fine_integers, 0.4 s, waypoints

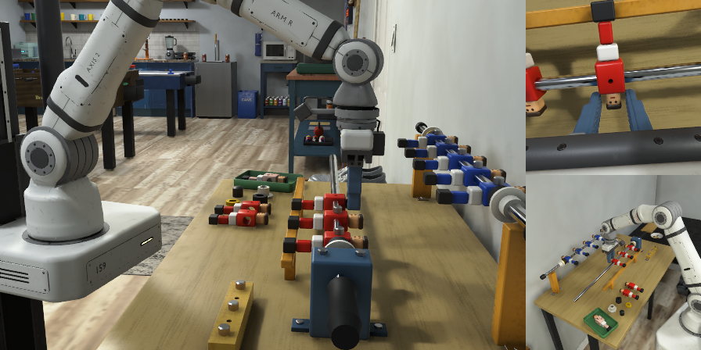R 629 35 80, 0 1 -100, -25 97 1, 29. Camera 815 -848 331, -36 91 -23, 93 37 0
62903,3548,7963,-3972,31143,96,2934

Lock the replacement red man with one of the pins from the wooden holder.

62572,1380,11979,-3971,31152,98,2934
